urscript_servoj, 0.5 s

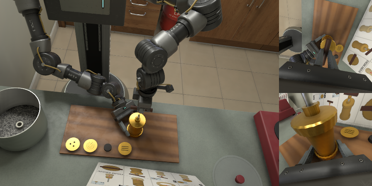R joints 44 -11 -87 66 15 -41 -130, 566 249 26, 71 55 -43, 61 -79 0, 73. L joints 114 29 -122 97 -68 19 -121, 555 259 199, 0 0 -100, 99 -11 0, 15. Torso joints 741. Base. Camera 1007 140 980, -55 12 -82, 2 99 13
servoj([0.7627, -0.1924, -1.5193, 1.1527, 0.2697, -0.7110, -2.2680]) # right
rq_move(87) # right
servoj([1.9981, 0.5063, -2.1336, 1.6928, -1.1805, 0.3232, -2.1057]) # left
rq_move(221) # left
set_torso([0.741])
set_base([0.000, 0.000, 0.0000])

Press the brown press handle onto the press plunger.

servoj([0.7633, -0.1934, -1.5202, 1.1517, 0.2696, -0.7122, -2.2693]) # right
rq_move(108) # right
servoj([1.9909, 0.4838, -2.1349, 1.6513, -1.1802, 0.3361, -2.1216]) # left
rq_move(255) # left
set_base([0.000, 0.000, 0.0001])
